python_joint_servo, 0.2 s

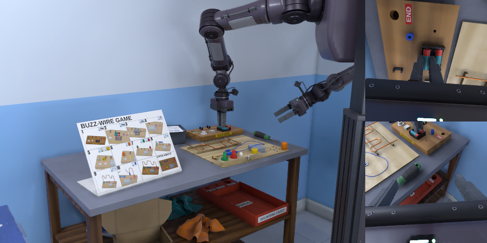R joints 64 11 -113 71 -6 14 60, 447 186 88, 1 84 -54, 100 -1 0, 110. L joints 67 67 -101 80 -55 -3 51, 430 446 48, 1 -2 -100, -78 -63 0, 10. Torso joints 739. Base. Camera -1231 496 459, 97 8 -23, 8 -100 0
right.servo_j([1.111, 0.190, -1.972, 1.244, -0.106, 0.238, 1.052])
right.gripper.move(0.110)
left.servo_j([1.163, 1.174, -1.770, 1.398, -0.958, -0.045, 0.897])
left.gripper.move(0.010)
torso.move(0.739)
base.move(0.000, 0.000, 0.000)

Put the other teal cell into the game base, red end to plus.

right.servo_j([1.110, 0.182, -1.972, 1.232, -0.109, 0.243, 1.055])
left.servo_j([1.134, 1.139, -1.777, 1.347, -0.929, -0.036, 0.889])
left.gripper.move(0.000)
